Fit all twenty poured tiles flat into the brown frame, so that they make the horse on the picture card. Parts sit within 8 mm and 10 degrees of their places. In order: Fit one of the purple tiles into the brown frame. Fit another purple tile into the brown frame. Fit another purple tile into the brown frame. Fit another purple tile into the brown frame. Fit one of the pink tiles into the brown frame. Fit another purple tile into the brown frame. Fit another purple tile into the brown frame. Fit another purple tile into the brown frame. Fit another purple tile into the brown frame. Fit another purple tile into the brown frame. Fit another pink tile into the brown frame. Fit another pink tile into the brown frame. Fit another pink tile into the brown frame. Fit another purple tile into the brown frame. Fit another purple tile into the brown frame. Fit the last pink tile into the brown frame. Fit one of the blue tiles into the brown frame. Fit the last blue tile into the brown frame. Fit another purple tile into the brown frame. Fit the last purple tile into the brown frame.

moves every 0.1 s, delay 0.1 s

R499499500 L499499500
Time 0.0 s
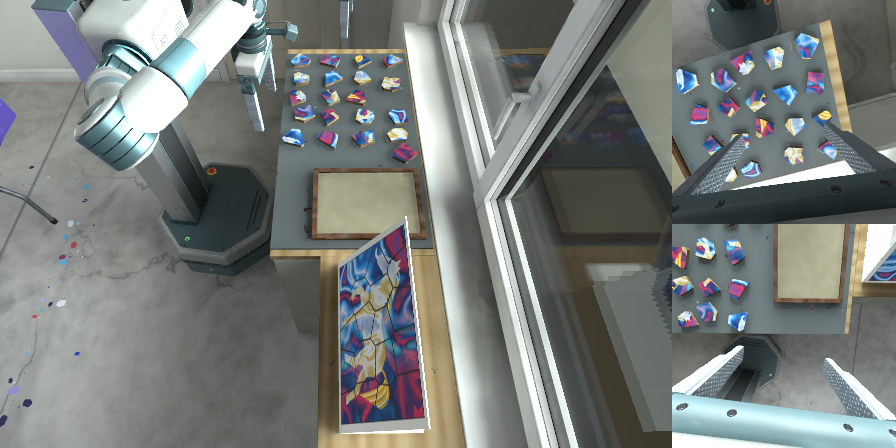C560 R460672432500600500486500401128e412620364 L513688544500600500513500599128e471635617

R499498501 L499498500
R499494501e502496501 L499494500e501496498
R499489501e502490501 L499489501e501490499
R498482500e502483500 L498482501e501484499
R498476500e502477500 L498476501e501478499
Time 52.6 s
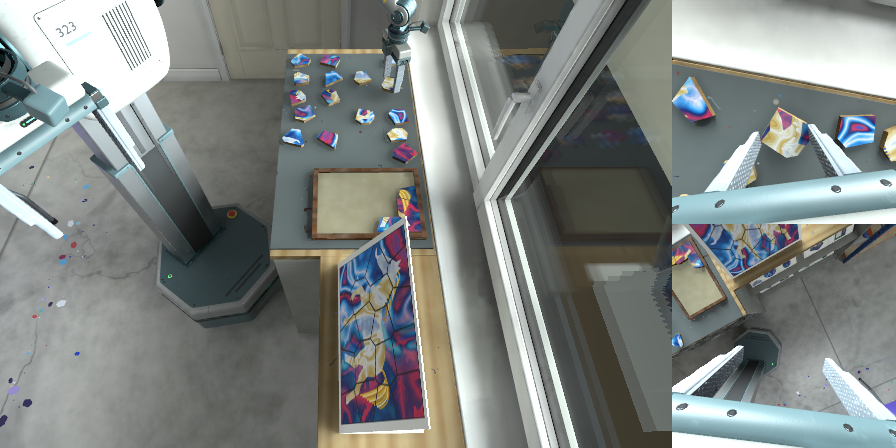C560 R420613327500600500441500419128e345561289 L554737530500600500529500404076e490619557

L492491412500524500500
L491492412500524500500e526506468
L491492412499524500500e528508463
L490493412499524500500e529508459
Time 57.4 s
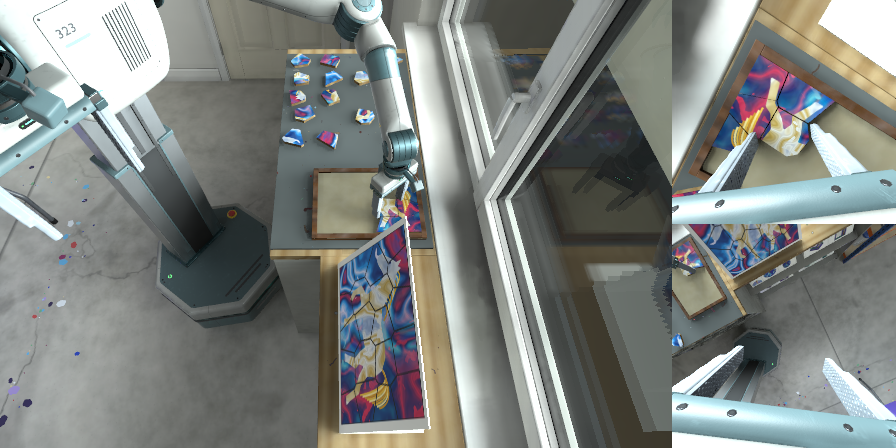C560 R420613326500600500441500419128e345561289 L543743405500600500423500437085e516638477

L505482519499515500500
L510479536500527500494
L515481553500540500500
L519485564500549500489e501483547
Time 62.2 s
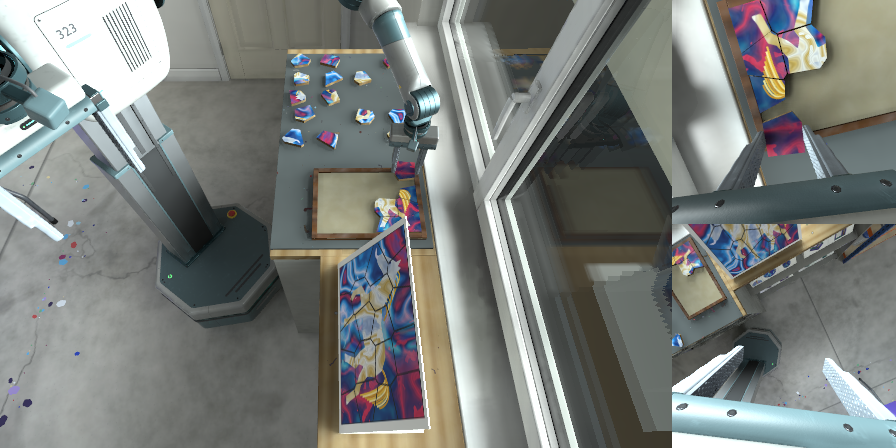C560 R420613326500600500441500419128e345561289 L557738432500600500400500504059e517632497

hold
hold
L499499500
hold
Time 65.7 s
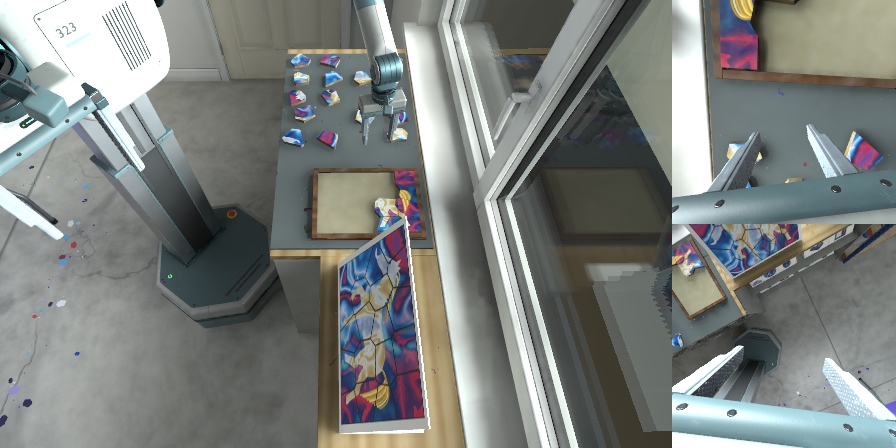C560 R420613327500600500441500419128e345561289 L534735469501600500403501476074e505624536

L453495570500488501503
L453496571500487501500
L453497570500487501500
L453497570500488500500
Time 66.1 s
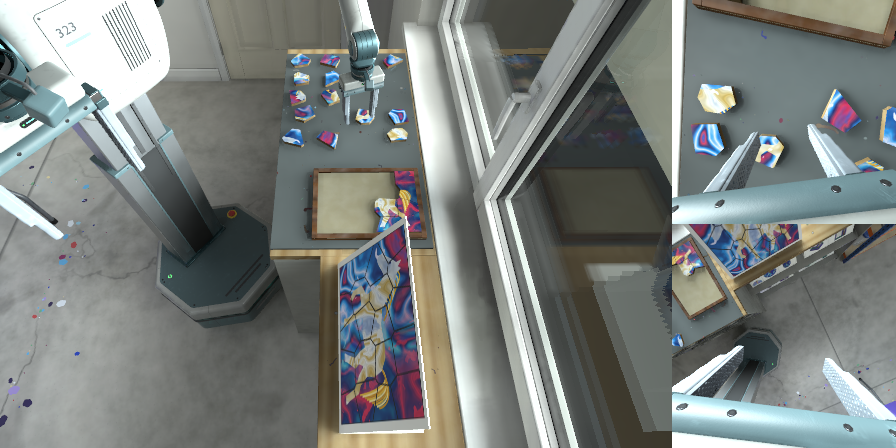C560 R420613327500600500441500419128e345561289 L520734492500600500407500463077e491618556

L453498570500488500500
L454499570500488500500
Re502500500 L454500570500488501500e449476538
L454501570500488501500
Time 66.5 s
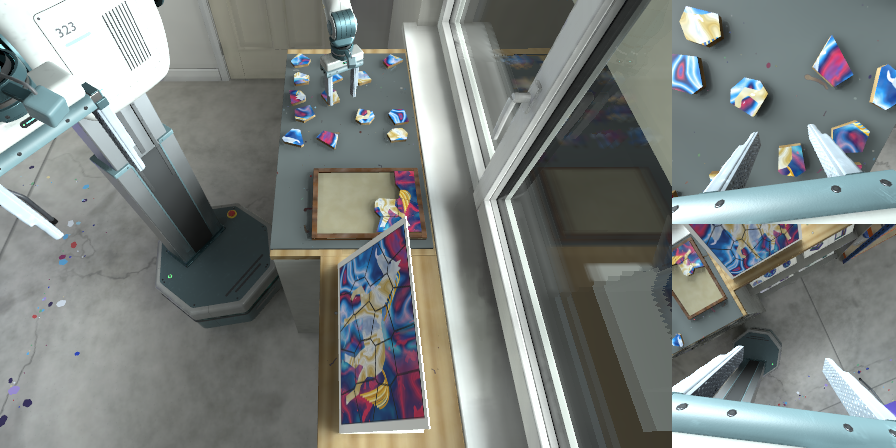C560 R420613327500600500441500419128e345561289 L506734514500600500413500451077e475610571

L454503570500488501500
L453504569500488500500
L453503570500488500500e453475521
L453503570500488500500e453474519
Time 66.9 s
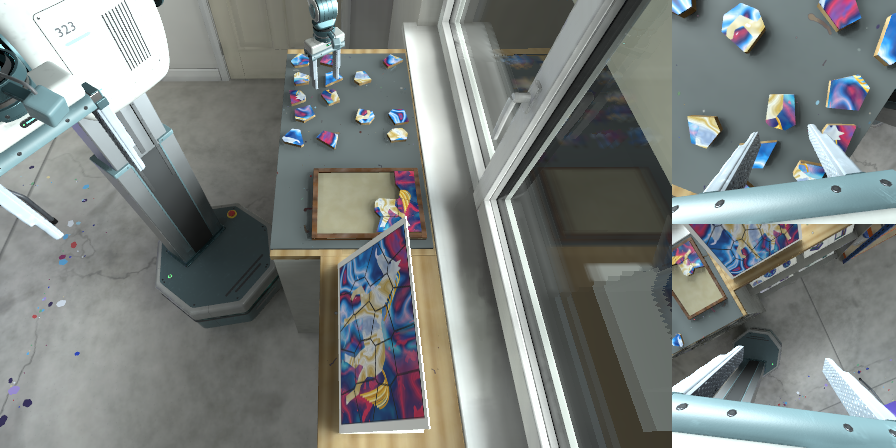C560 R420613327500600500441500419128e345561289 L492735537500600499420500440077e459602580

L453503570500488500500e457475515
L454503570500488500500e460478512
L456504568501488500500
L459507563501489500500
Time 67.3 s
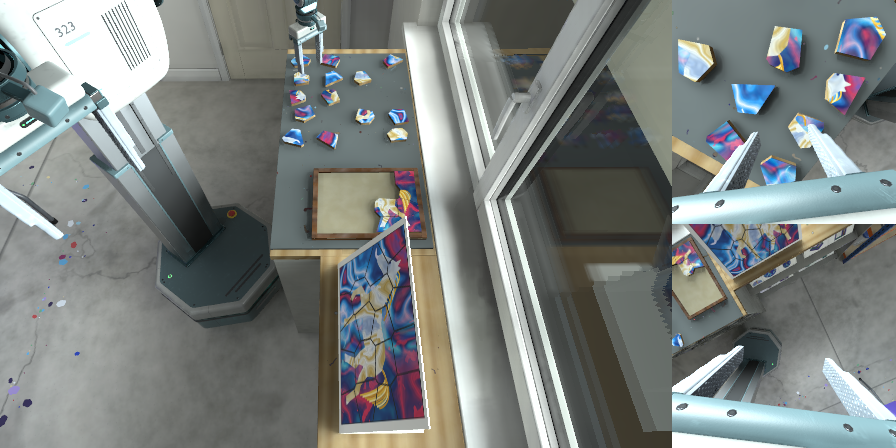C560 R420613327500600500441500419128e345561289 L478737559500600499429500430077e446595584

L466510550501491500500
L477513534500494500500
L486512519
L494508509
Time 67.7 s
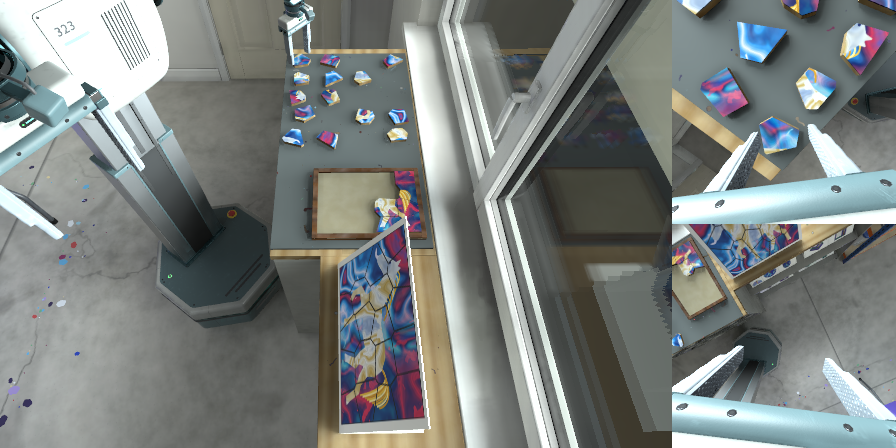C560 R420613327500600500441500419128e345561289 L470741572500600499435500424077e443593585

hold
hold
hold
L499503501
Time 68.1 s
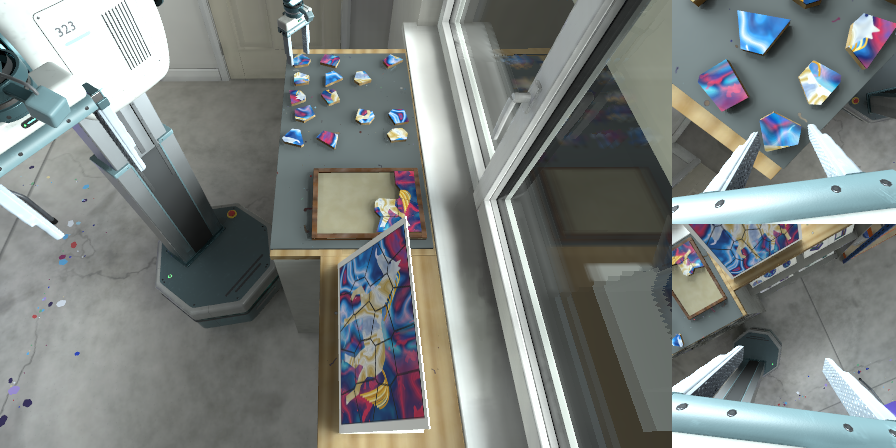C560 R420613327500600500441500419128e345561289 L469742573500600499435500424077e444594585

L501506502500499500500
L501508502
L501507501
L500507500
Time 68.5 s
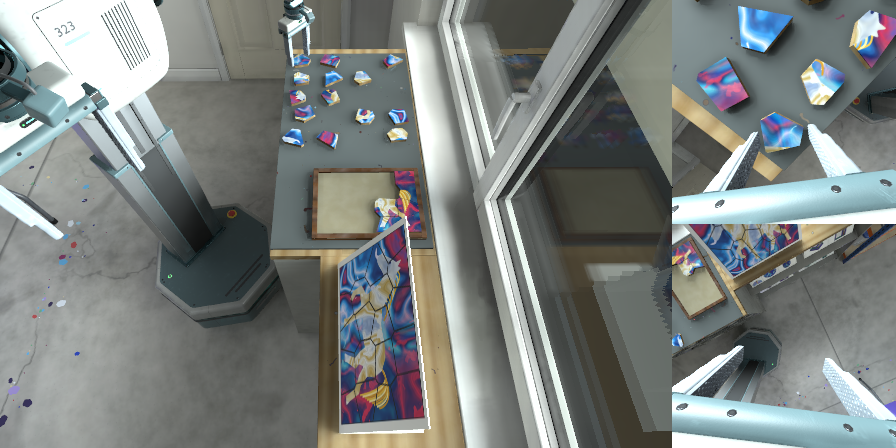C560 R420613327500600500441500419128e345561289 L470744574500600499436499424077e446596584

L499506500
hold
L499502500501500500460
L499500500501500500460
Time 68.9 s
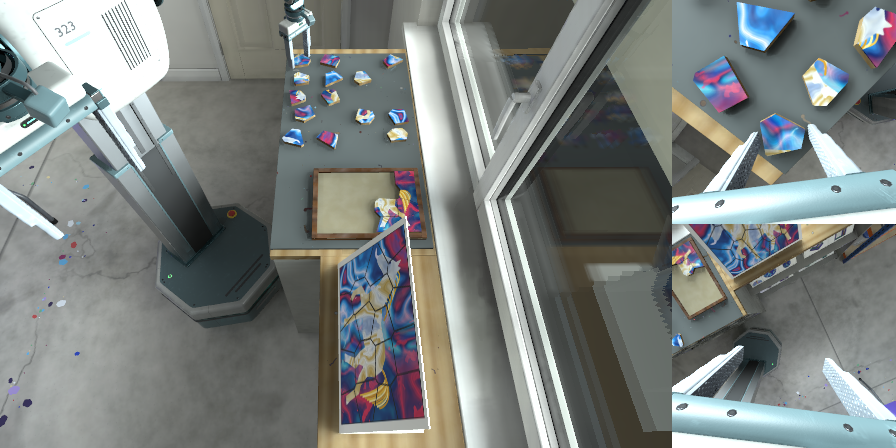C560 R420613327500600500441500419128e345561289 L470746574500600500436500424076e447597584

L499499500500500500460
L499499500500500500490
L499498500500500500490
L499492499500500500490
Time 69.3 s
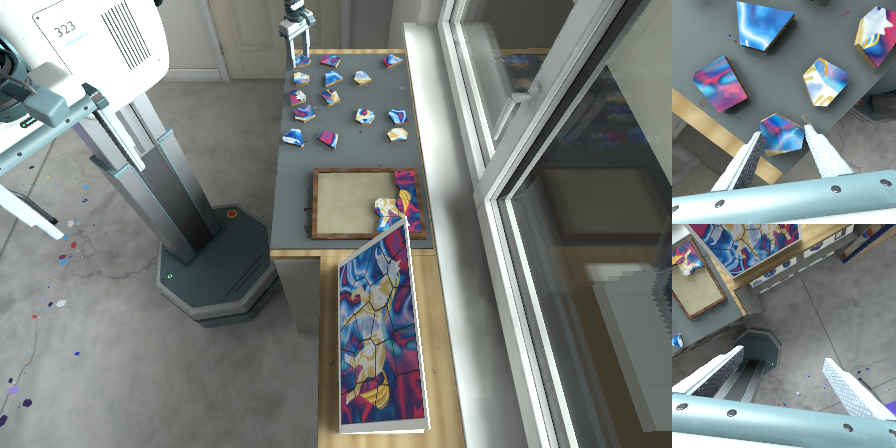C560 R420613327500600500441500419128e345561289 L470746574500600500436500424067e447597584

L500484495
L505476480500497499500
L511472462500494499500
L518476442500491500500e488506504
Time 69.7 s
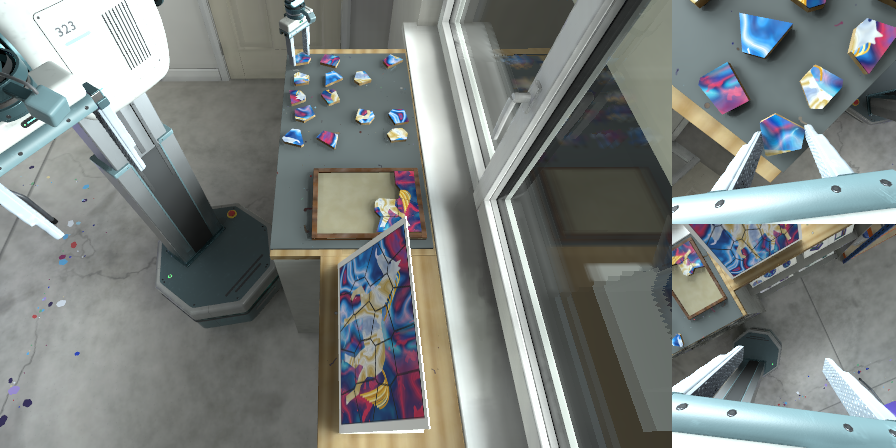C560 R420613327500600500441500419128e345561289 L471740569500600500438500422067e443594585

L522484429500489500500
L525490422500488500500
L527493419500487500500
L528494418500487500500
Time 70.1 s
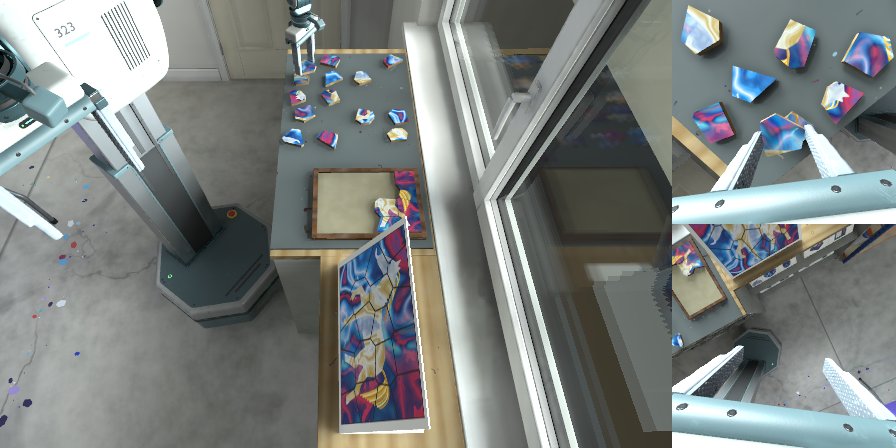C560 R420613327500600500441500419128e345561289 L479736545500600500448500415067e447601585

L527494417499487500500e558525477
L526494416499487499500
L526494416499486499500
L526495416500486500500
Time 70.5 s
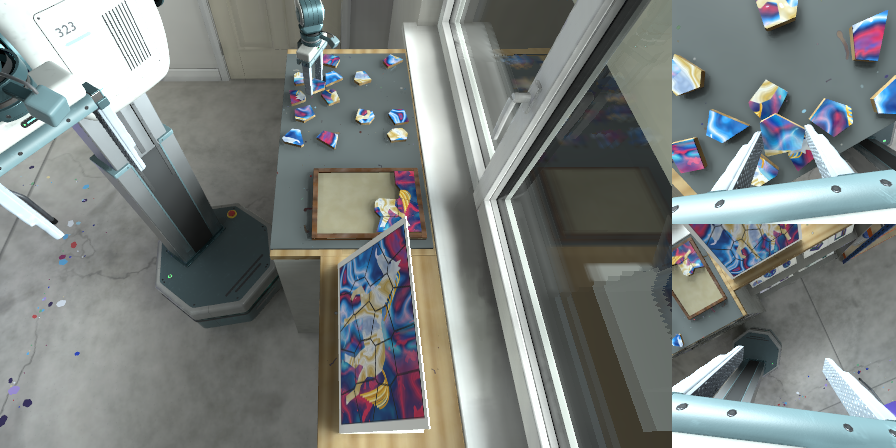C560 R420613327500600500441500419128e345561289 L487735522500600500459500409067e460607579

L526496417500487500500
L526496416500487500500
L526497417500487500500
L526497416499487500500
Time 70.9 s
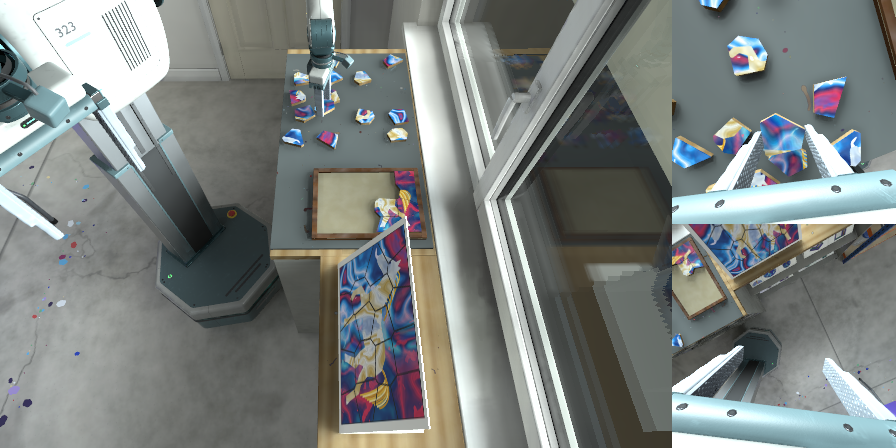C560 R420613327500600500441500419128e345560289 L497734492500600500475500403067e487616560

L526498417499487500500e558515430
L525499416500487499500
L526500416500487499500
L526501416500486499500
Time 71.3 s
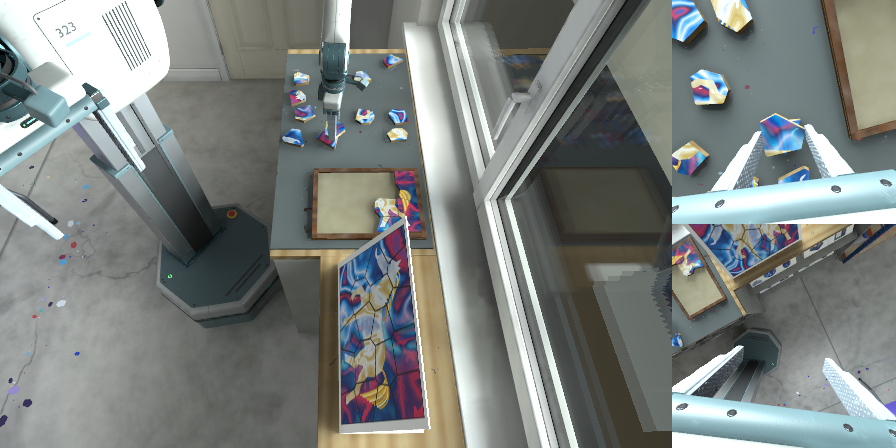C560 R420613327500600500441500419128e345560289 L505734466500600500490500401067e505621538

L526501416499486499500e536512421
L526502417499487499500e530512421
L526502417499487499500
L526502417500487500500
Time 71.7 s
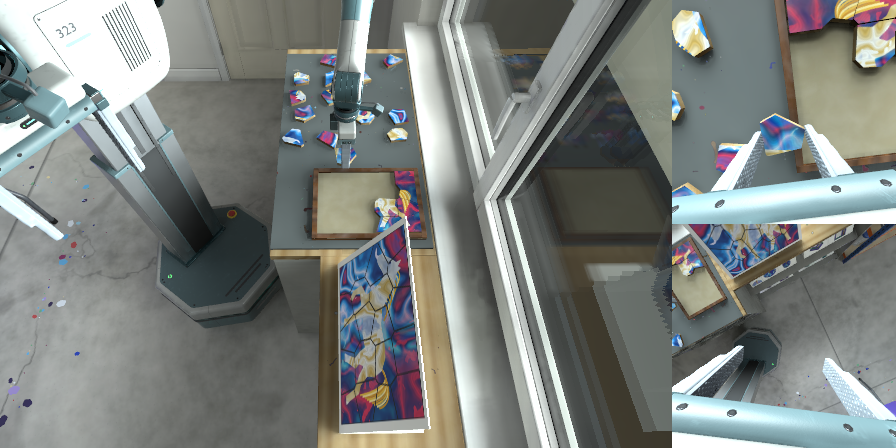C560 R420613326500600500441500419128e345560289 L514735439500600500505500400067e515625513

L526502417500487500500
L526502417499487500500
L526502418499487499500e504513421
L525502422499487499500e500511422
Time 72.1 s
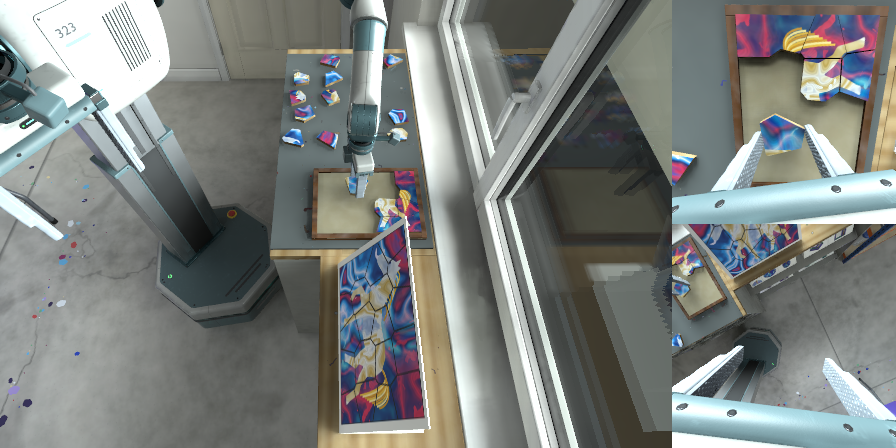C560 R420613326500600500441500419128e345560289 L522736413499600500519500402067e518630488

L523503429499488499500
L517506446499491499500
L511508464
L506507482
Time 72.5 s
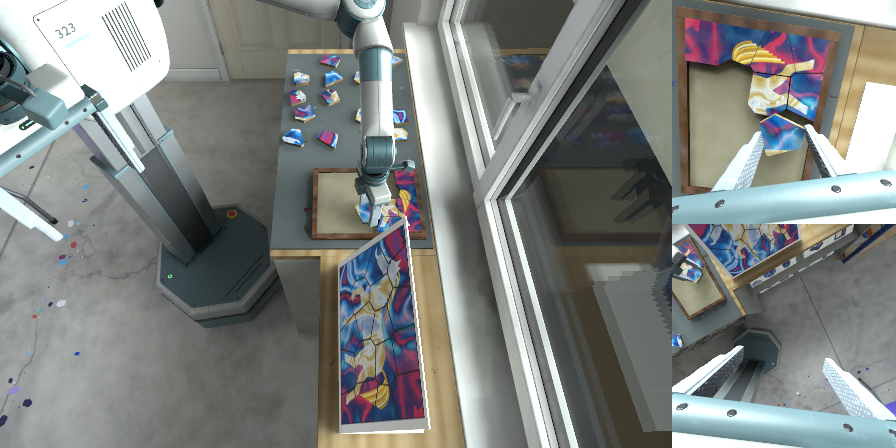C560 R420613326500600500441500419128e345560289 L528738394499600500530500404067e517632472

hold
L501501499500499499500
hold
hold
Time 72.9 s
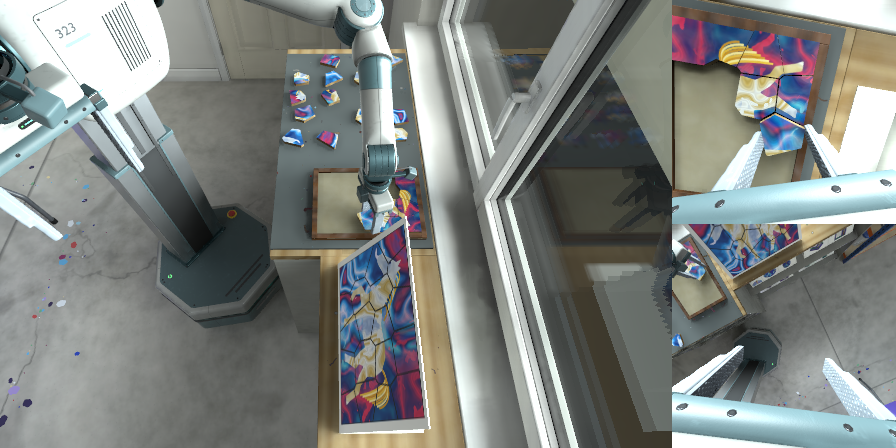C560 R420613326500600500441500419128e345560289 L529740391500600500531500405067e516634467

hold
L498499502500501500500
L497500504
L497501504
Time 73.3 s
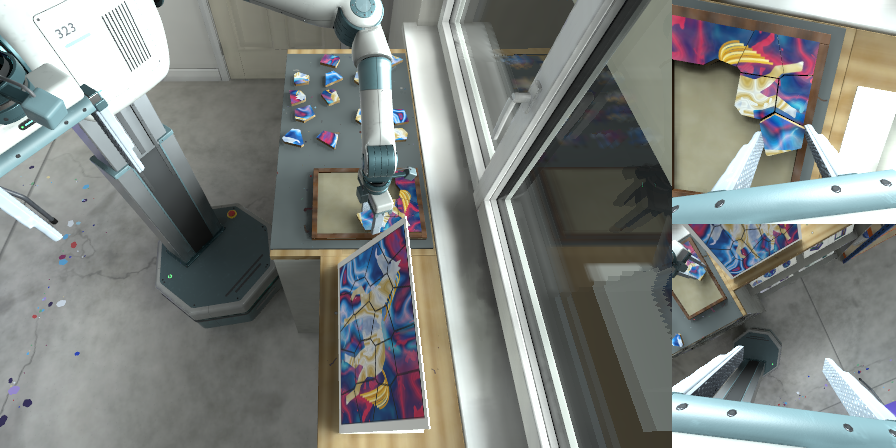C560 R420613326500600500441500419128e345560289 L529740391500600500531500405067e516634467

L498502503500501500500
L499504501
L499504501
L500504500
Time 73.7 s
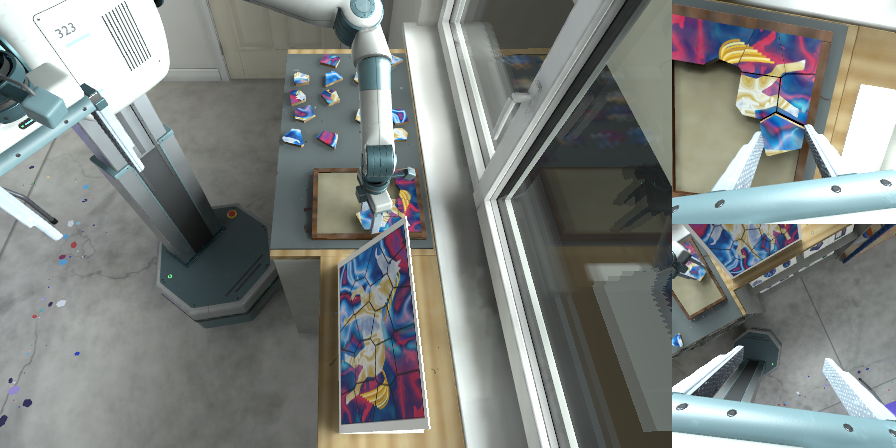C560 R420613326500600500441500419128e345560289 L528741391500600500530500405067e516635467

L501504500
L502503500
L502503501
L501502501
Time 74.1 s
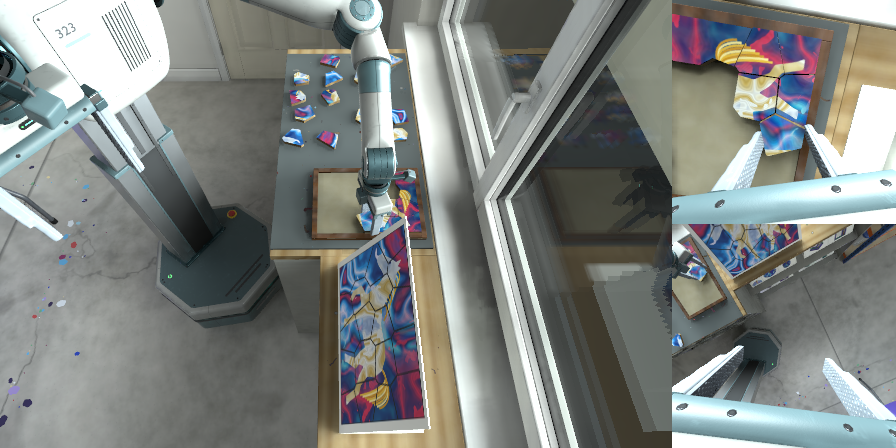C560 R420613326500600500441500419128e345560289 L529742391500600500530500404067e516636466

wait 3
L499501501
hold
L499501501500500500510
L499501501500500500509
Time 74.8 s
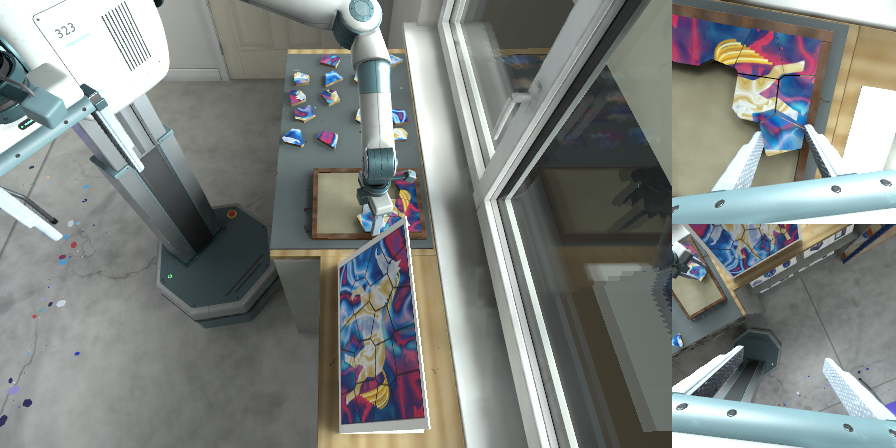C560 R420613326500600500441500419128e345560289 L529743391500600500530500405067e516636466

hold
hold
L499498502
L499492504
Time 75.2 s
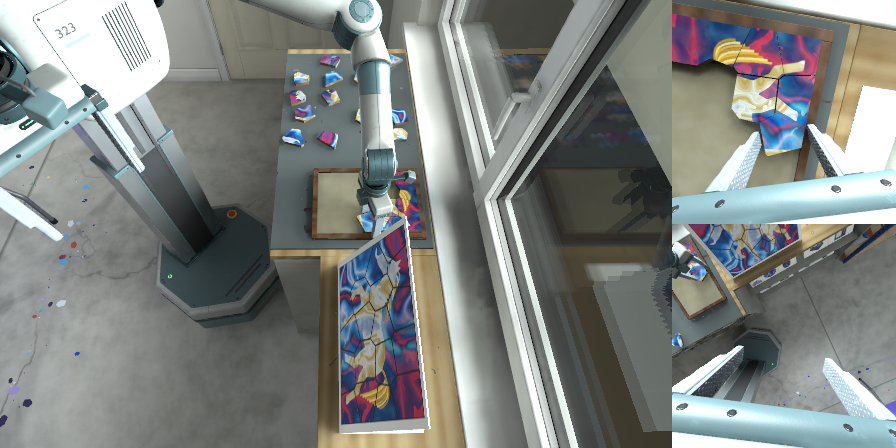C560 R420613326500600500441500419128e345560289 L529743391500600500530500405076e516636466

L498485509
L494480525500499500500
L489479544500498500500
L485483564500497500500
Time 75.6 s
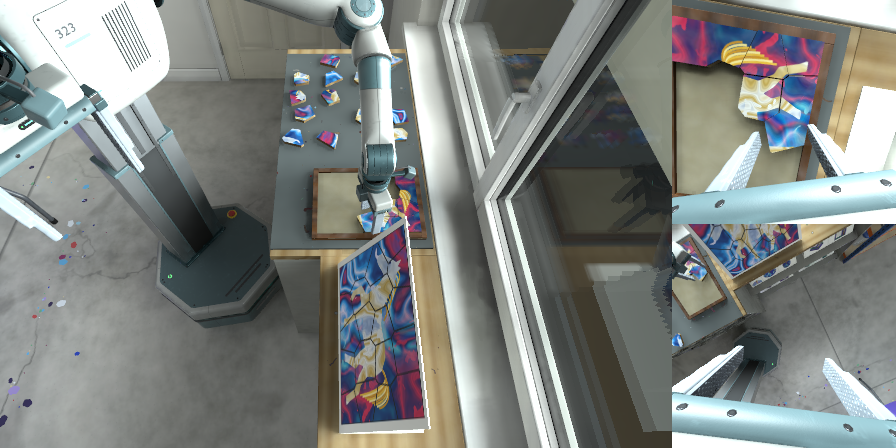C560 R420613326500600500441500419128e345560289 L528739395500600500530500405076e517633473

L482488577500497501500
L480492583500497501500e498487576
L479493585500497501500e493487577
L478494586500497501500e488486577
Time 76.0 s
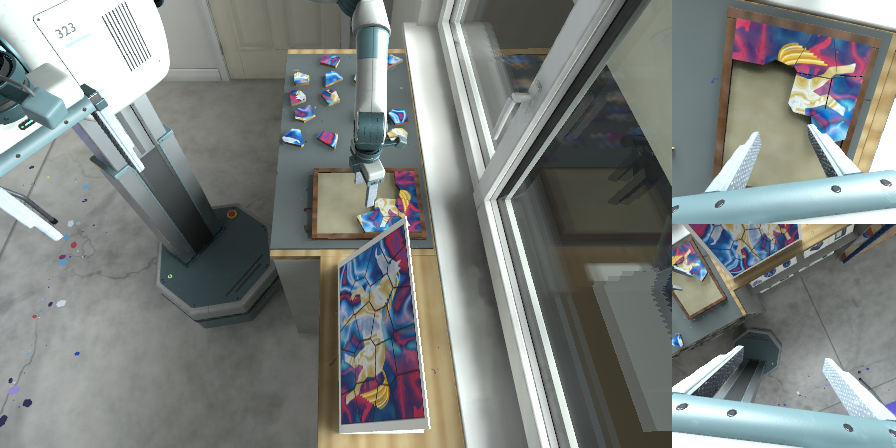C560 R420613327500600500441500419128e345560289 L523735419501600499533499406076e518628498

L478494586500497501500
L478495586501497501500
L478496586501496501500
L478498585501496500500
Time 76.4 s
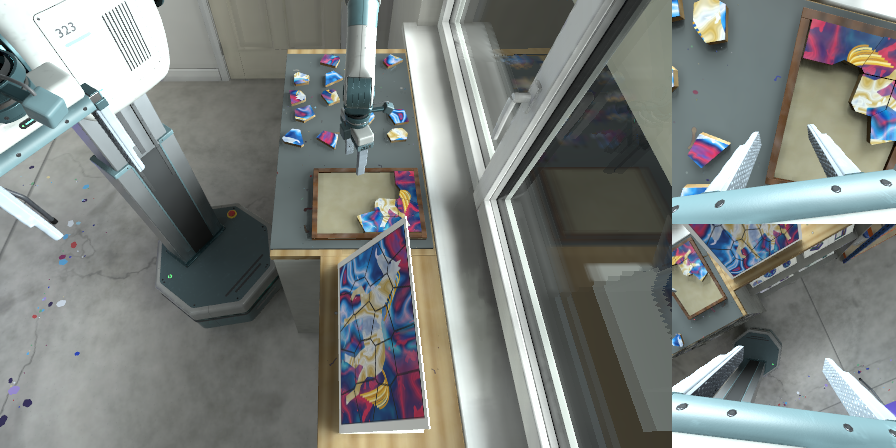C560 R420613326500600500441500419128e345560289 L517734446500600499537499407076e511624524

L478500586500496500500
L477502586500497500500
L478503586500497501500
L478504585501497501500
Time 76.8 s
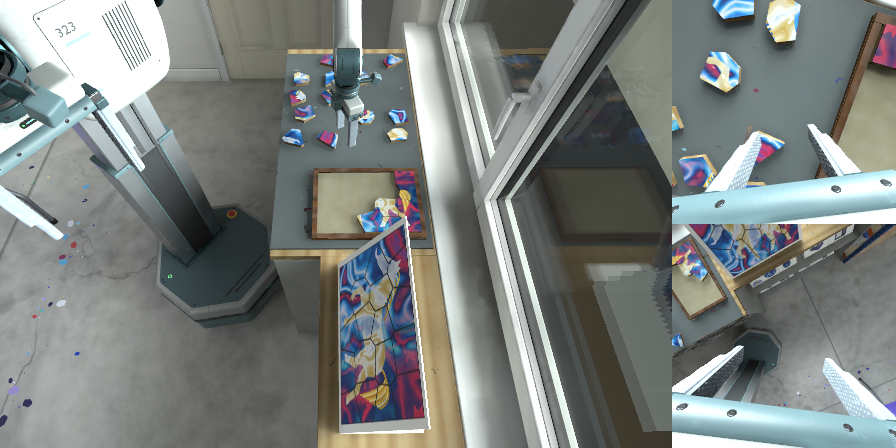C560 R420613327500600500441500419128e345560289 L512734470500600499540499408076e502621542

L479504585501496500500
L479504585501496500500
L478505584500496500500
L479507580500497500500e450480539
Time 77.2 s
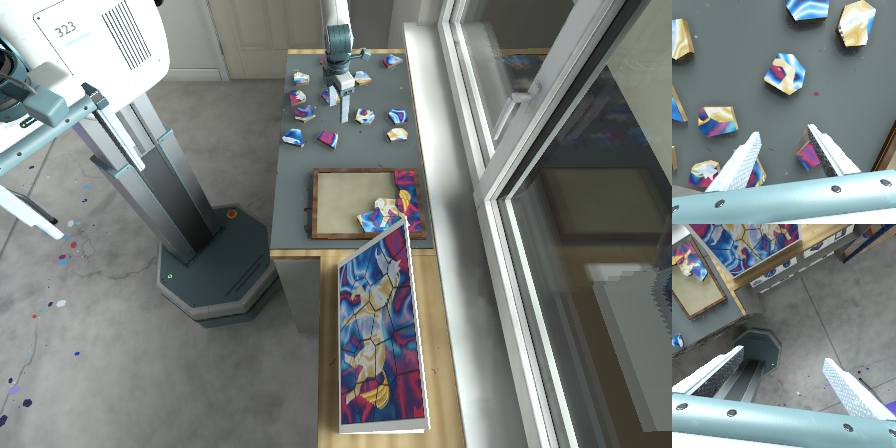C560 R420613327500600500441500419128e345560289 L505736501500600500544500410076e482614565

L481510572e457484530
L486512553500498500500
L491514533
L495511516
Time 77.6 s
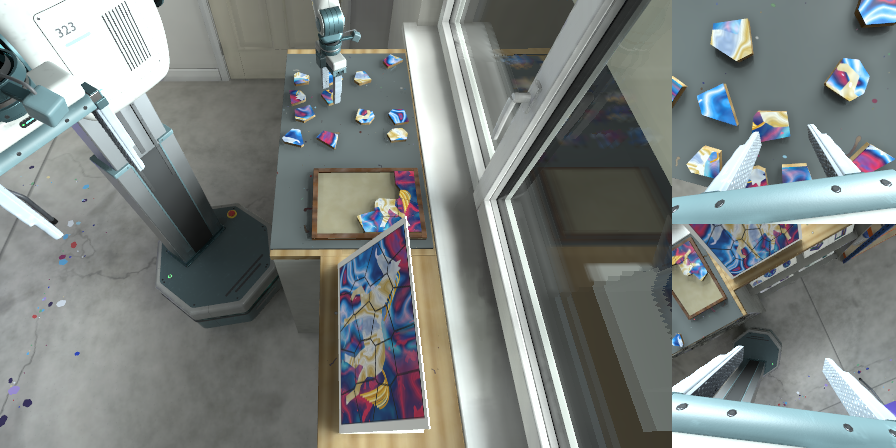C560 R420612327500600500441500419128e345561289 L500739522500600499546499411076e471610573

hold
hold
hold
L498499501
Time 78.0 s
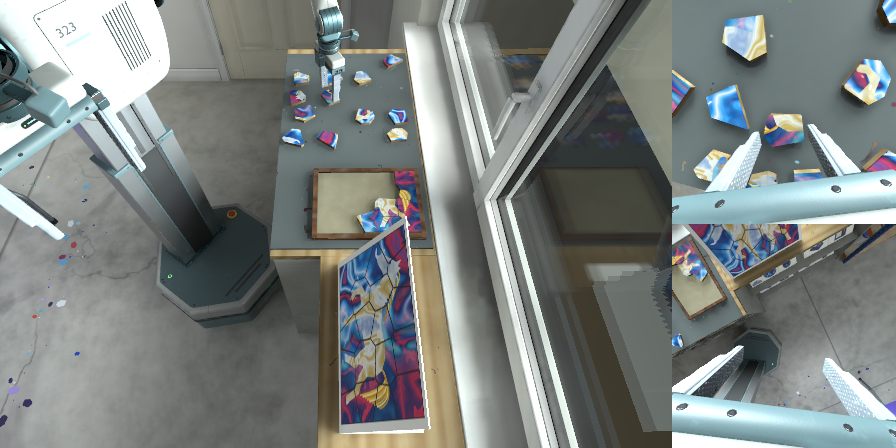C560 R420613327500600500441500419128e345561289 L499742525500600499547500412076e471610573

hold
hold
hold
L500505500
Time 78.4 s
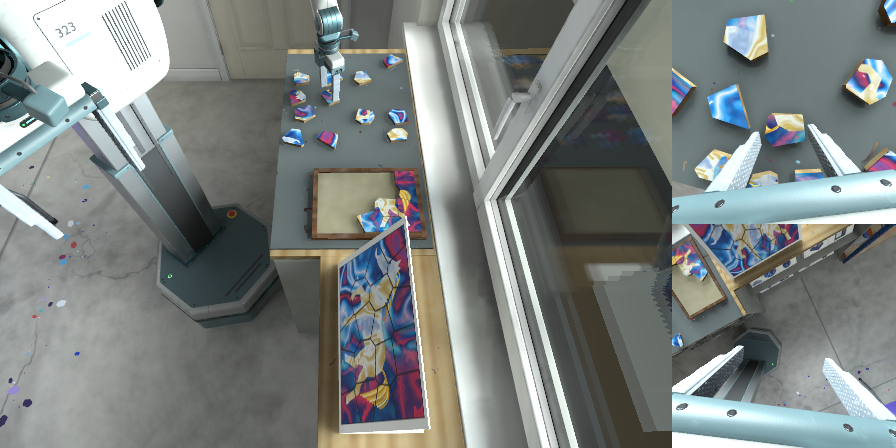C560 R420613327500600500441500419128e345561289 L499742525500600499547500412076e471610573

L501510501
L501512501
L500510501
hold
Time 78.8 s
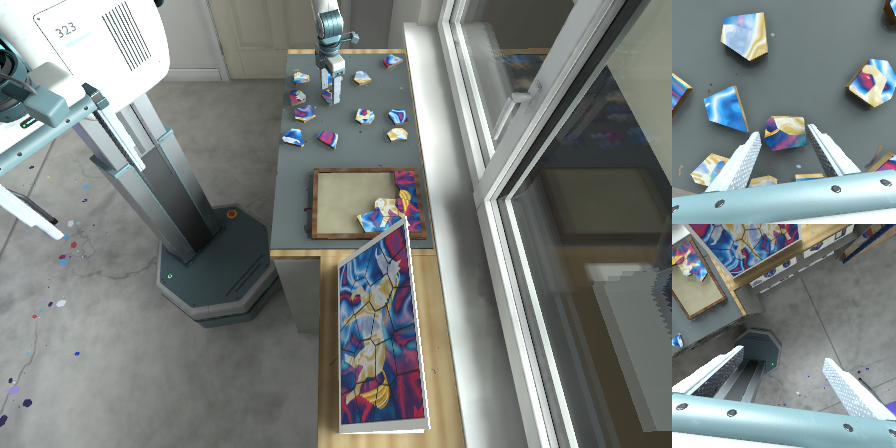C560 R420613327500600500441500419128e345561289 L500745525500600499547500412076e473611572

L499502500500499499460
L499500500500499500460
L498499500500500500460
L498499500500500500490
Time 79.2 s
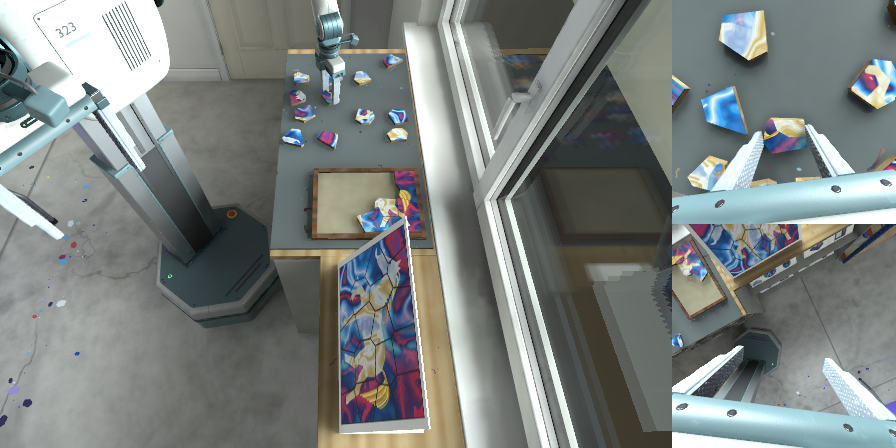C560 R420613327500600500441500419128e345561289 L500746526500600499547500412067e474612571

L499498500501500500490
L499493499501500500490
L500485496500502500500
L506477483500509500500
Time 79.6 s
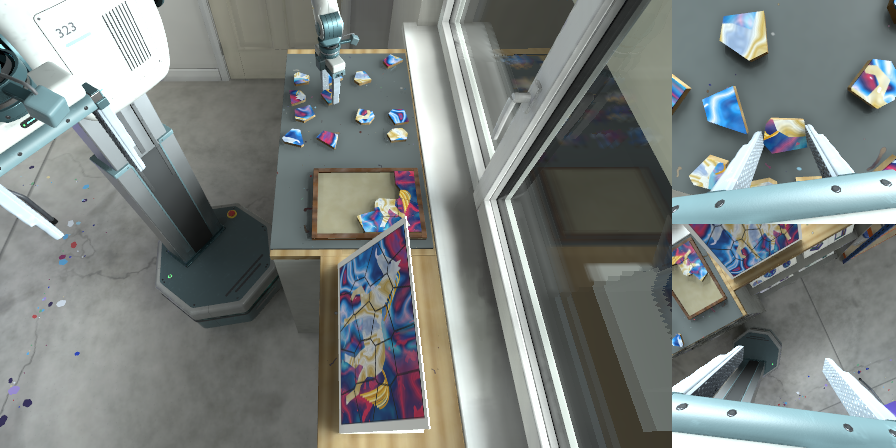C560 R420613327500600500441500419128e345561289 L500745525500600500547500412067e473611572

L512472468500517500500
L520475449500526500500
L526480436500533500500
L530486428500538500500
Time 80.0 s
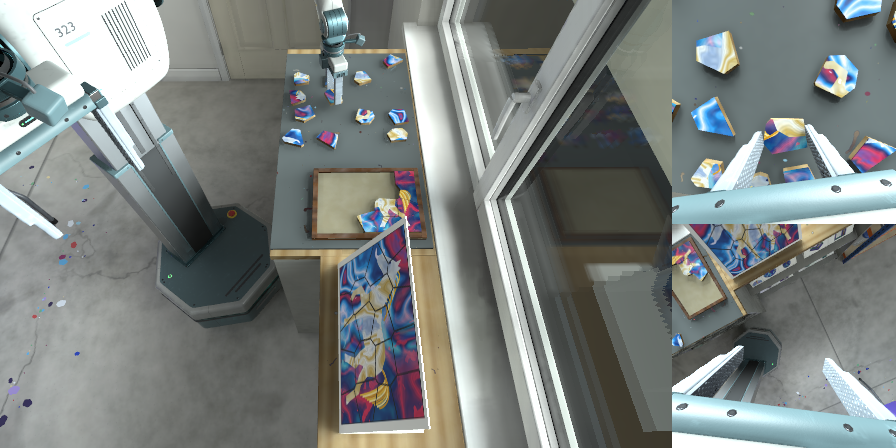C560 R420612327500600500441500419128e345561289 L504738515500600500529500404067e475611571

L531490425500540500500e550517456
L531492424500541499500e552515449
L531492423499541499500
L531494423499541499500
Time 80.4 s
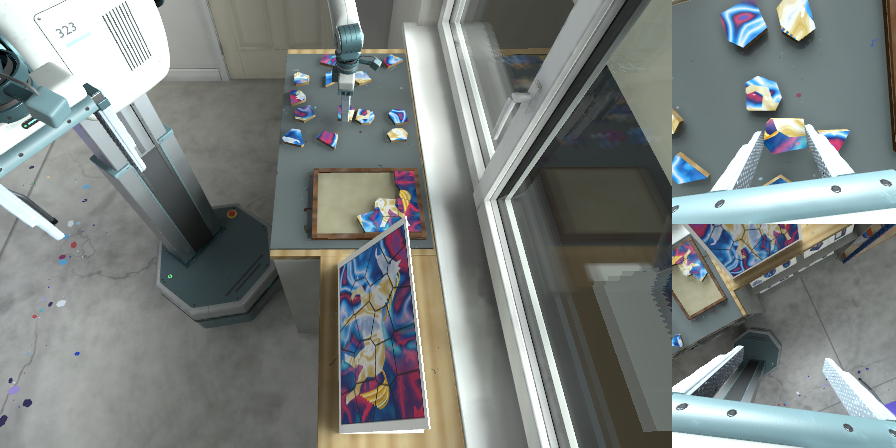C560 R420613327500600500441500419128e345561289 L514735491499600500486500401067e489617558

L532495423499541499500
L532498423500541499500
L532500422500540499500e541508427
L531502423500540499500e537507424
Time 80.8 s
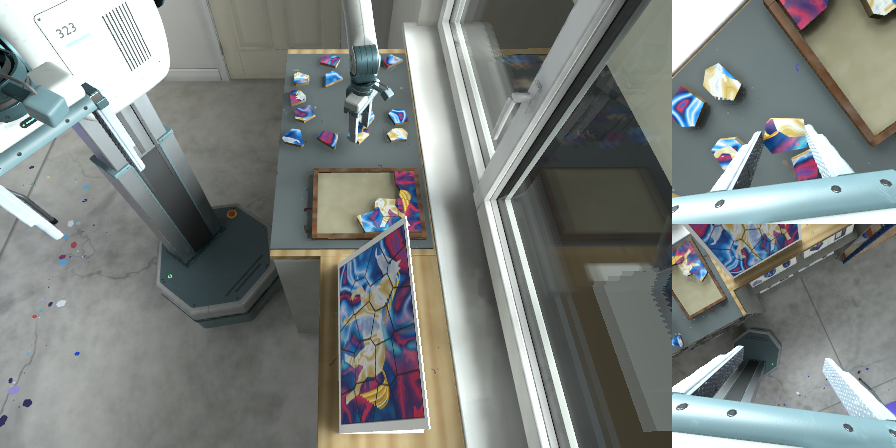C560 R420613327500600500441500419128e345561289 L526734463500600500439500421067e507621533

L531503423500541499500
L531504423499541499500
L531504424499541499500
L529505429499538499500
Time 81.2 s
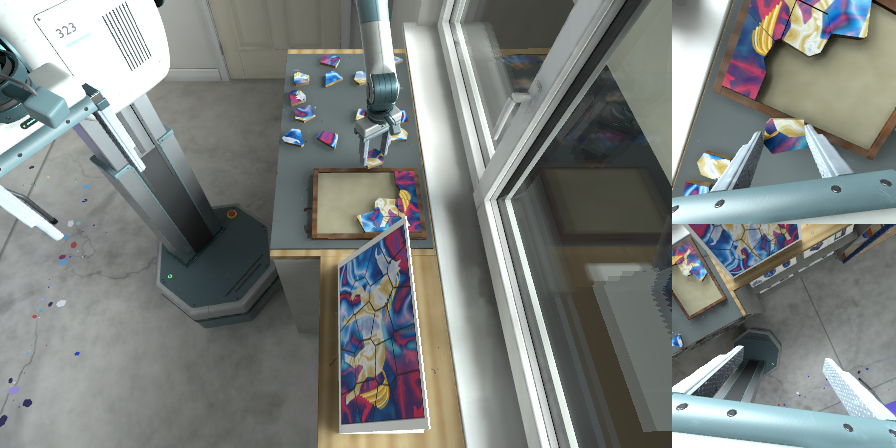C560 R420613326500600500441500419128e345560289 L536736439500600500410500455067e516624509

L526506436499534499500
L519508452500526499500
L512509468500517499500
L506506484499509499500
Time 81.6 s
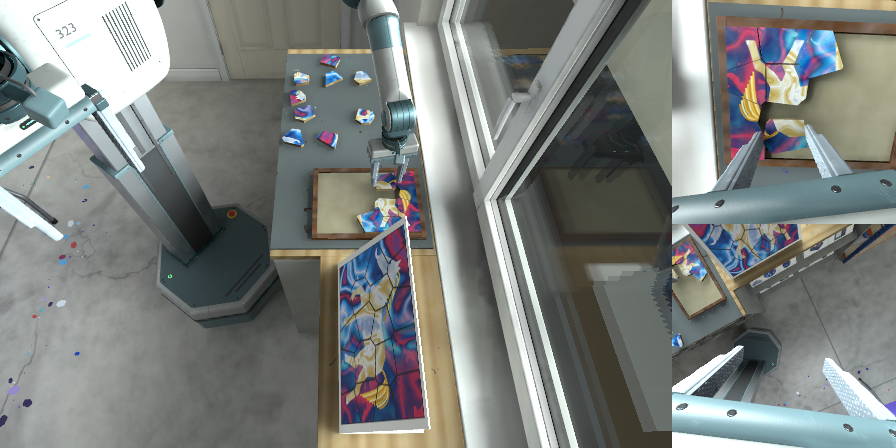C560 R420613326500600500441500419128e345560289 L543739421500600500401500486067e519628491

L502503493
hold
hold
hold
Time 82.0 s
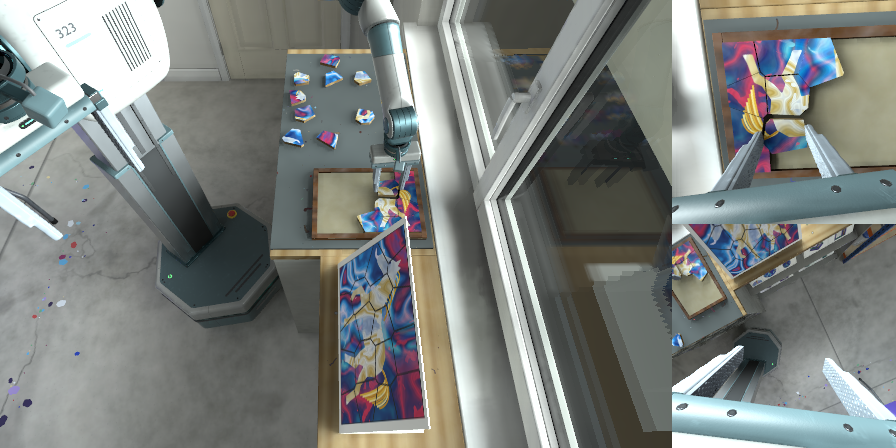C560 R420613327500600500441500419128e345560289 L544740419500600499401500489067e519629489

hold
L500501500501501500500
L501503499501502500500
L501505499
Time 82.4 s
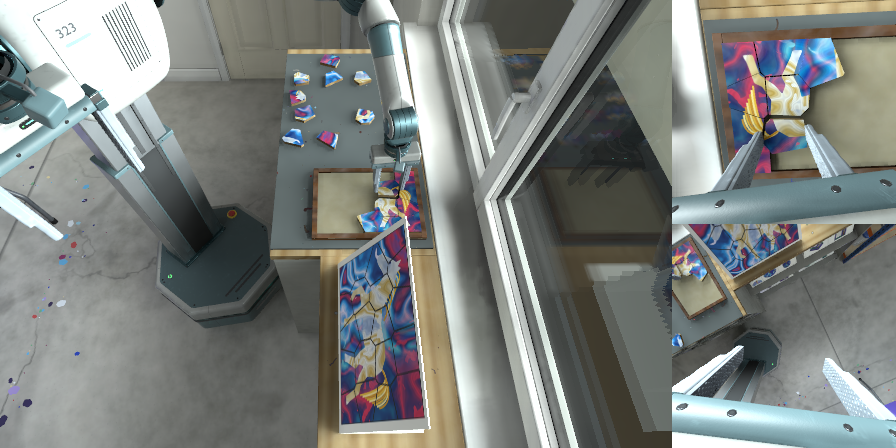C560 R420613326500600500441500419128e345560289 L544740419500600500400500490067e519629489

L500505500
L500504499
L502504499
L502503499
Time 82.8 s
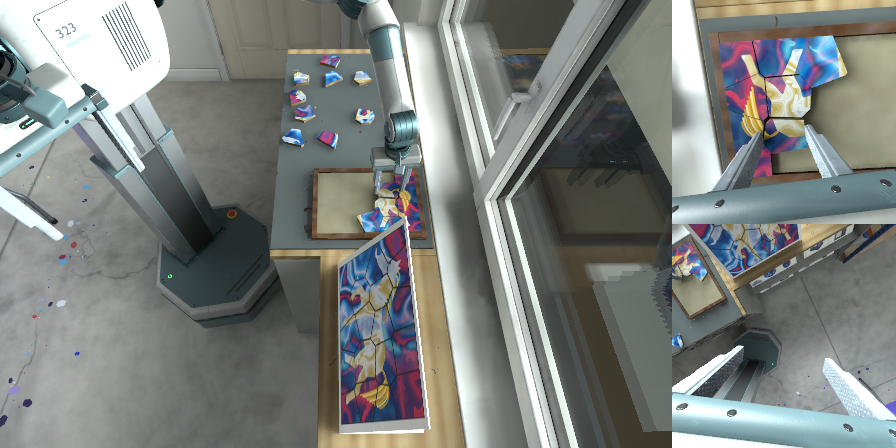C560 R420613326500600500441500419128e345560289 L545742419500600500400500491067e518630487

L502502499
hold
hold
hold
hold
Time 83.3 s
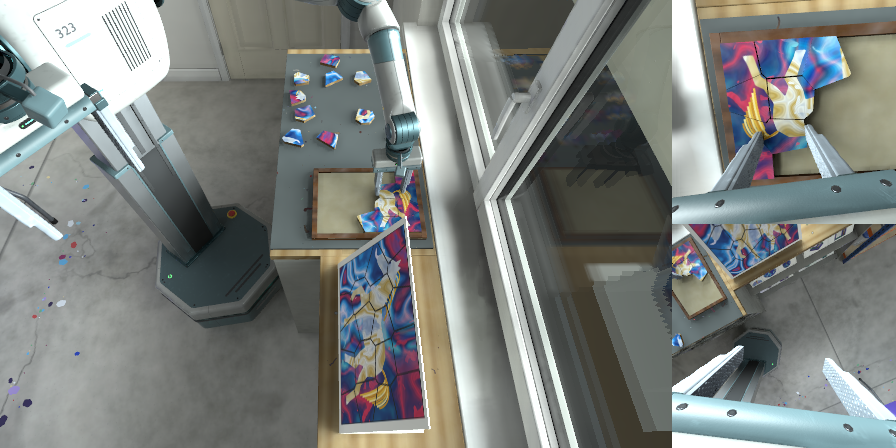C560 R420613326500600500441500419128e345560289 L545743418500600500400500491067e518631487

hold
L499496500
L499493500
L499490501
L499489501e501493500
L499491501e501493499
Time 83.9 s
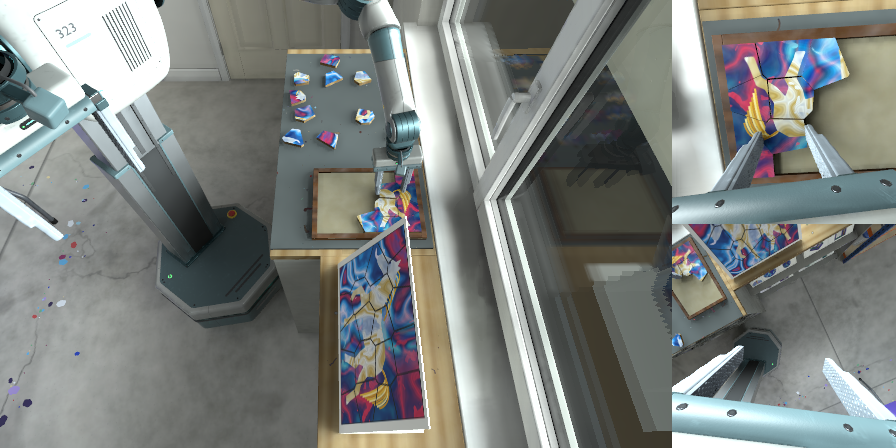C560 R420613326500600500441500419128e345560289 L545741418500600500400500491067e519629487

hold
hold
hold
hold
L498495505
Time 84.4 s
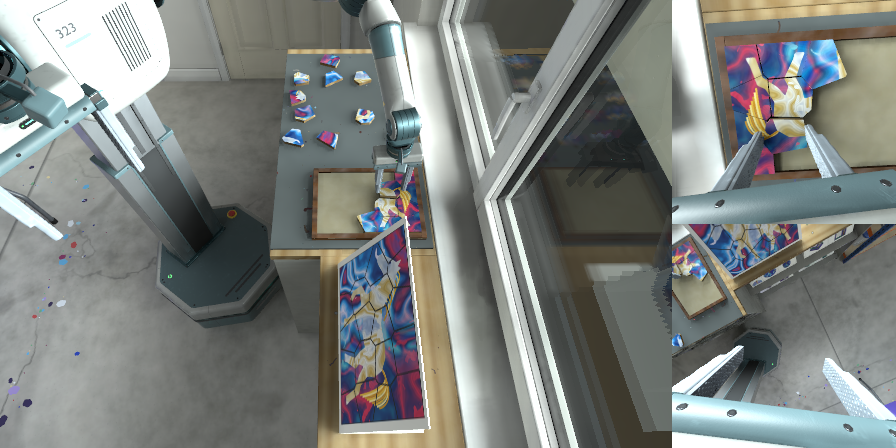C560 R420613326500600500441500419128e345560289 L545739418500600500400500491067e519628487

L497492513
L493490532
L489490552
L486494570
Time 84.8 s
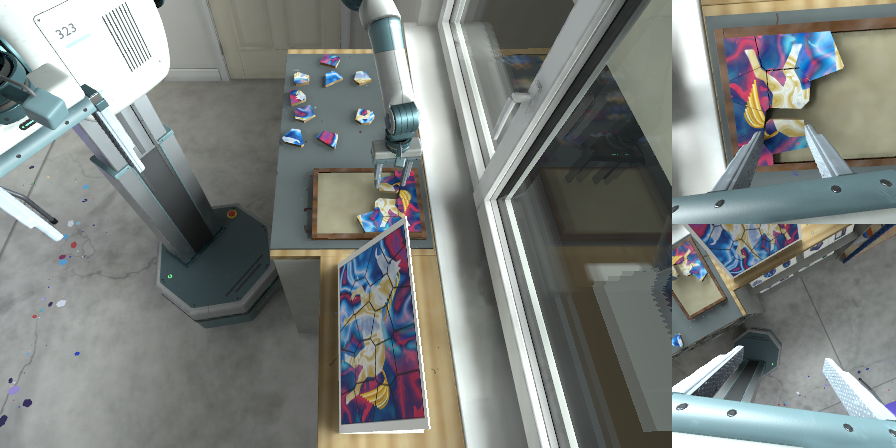C560 R420613326500600500441500419128e345560289 L544737426501600500400501491067e519626495

L484498579
L483506579
L484514572
L488519553
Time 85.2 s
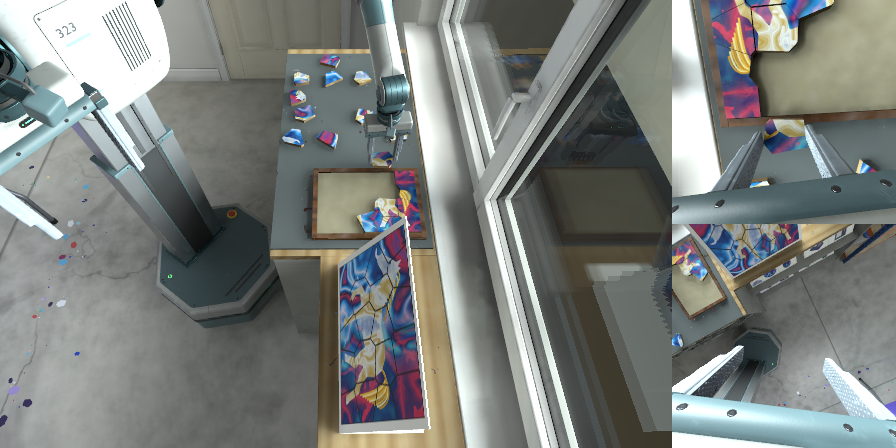C560 R420612327500600500441500419128e345560289 L540738448501600500400501491067e515624513

L492520532e493505516
L496517515e498504503
L498512506
L499507502
